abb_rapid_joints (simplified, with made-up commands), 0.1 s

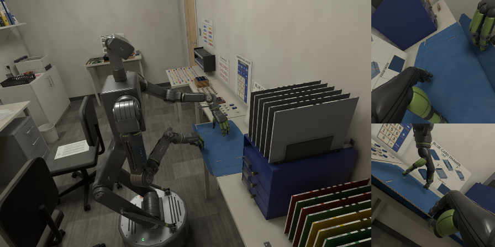R joints -1 18 -54 116 -48 -62 65, 393 -30 35, 50 4 -86, 86 4 51, 0, tips 16 37 122, 21 49 125, 3 48 125, -12 50 120, -27 49 109. L joints 49 22 -51 70 73 -65 -42, 545 68 43, -2 -1 -100, -33 94 0, 96, tips 14 12 123, 21 -106 124, 7 -97 127, -13 -107 122, -28 -103 103. Torso joints 446. Base. Camera 180 -1101 834, 11 86 -50, 98 -19 -10
T_ROB_R: MoveAbsJ [-1.3,17.9,-54.3,116.0,-48.3,-62.4,65.0], v10, fine, tool0;
T_ROB_R: g_MoveTo 0.0;
T_ROB_R: Set_thumb [16.4,36.6,122.2];
T_ROB_R: Set_index [21.1,48.7,124.6];
T_ROB_R: Set_middle [3.1,48.2,124.6];
T_ROB_R: Set_ring [-11.9,50.4,119.8];
T_ROB_R: Set_little [-27.2,49.3,109.4];
T_ROB_L: MoveAbsJ [49.1,21.8,-51.2,69.6,73.0,-64.8,-41.9], v10, fine, tool0;
T_ROB_L: g_MoveTo 96.0;
T_ROB_L: Set_thumb [14.0,11.7,123.1];
T_ROB_L: Set_index [21.1,-106.2,124.0];
T_ROB_L: Set_middle [6.6,-97.3,126.9];
T_ROB_L: Set_ring [-12.5,-107.2,121.7];
T_ROB_L: Set_little [-27.9,-102.9,103.1];
Set_torso [445.6];
Set_base [0.0,0.0,0.0];

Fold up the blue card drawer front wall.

T_ROB_R: MoveAbsJ [-3.8,17.2,-56.4,116.7,-51.5,-62.7,65.5], v150, fine, tool0;
T_ROB_R: Set_thumb [19.5,64.9,107.9];
T_ROB_R: Set_index [18.8,30.6,115.2];
T_ROB_R: Set_middle [5.2,37.6,118.5];
T_ROB_R: Set_ring [-11.6,51.1,119.3];
T_ROB_R: Set_little [-27.0,49.3,109.4];
T_ROB_L: MoveAbsJ [49.2,21.9,-50.1,69.2,70.4,-63.2,-33.5], v100, fine, tool0;
T_ROB_L: Set_thumb [14.6,11.8,123.2];
T_ROB_L: Set_index [21.0,-106.3,124.3];
T_ROB_L: Set_middle [3.6,-106.3,124.9];
T_ROB_L: Set_little [-28.2,-104.1,102.1];
Set_base [-0.1,0.0,0.0];
